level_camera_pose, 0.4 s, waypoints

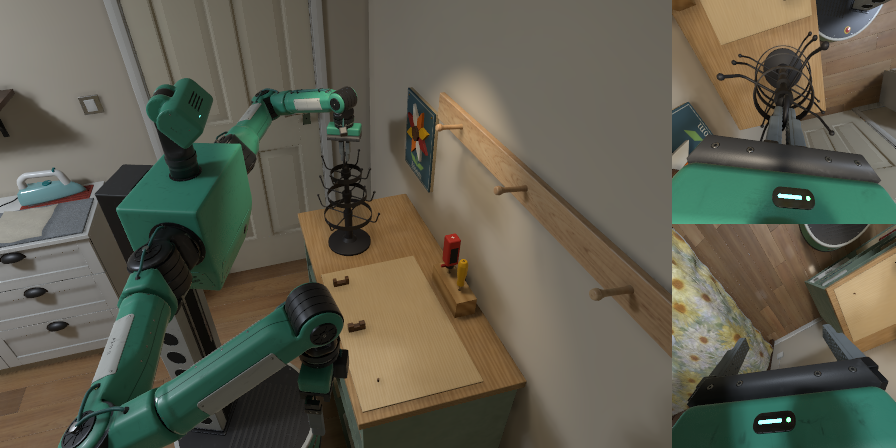R -62 721 445, 0 100 -1, 15 1 99, 110. L -14 806 1409, -1 100 1, -98 -1 21, 7. Base. Camera 1195, -4 62 79, 100 6 0
R485680361500600499515501599110 L496701602499600501402499521007 B500500500

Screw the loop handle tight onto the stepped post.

R485680361500600500515500599110 L496701602499600501446498584000
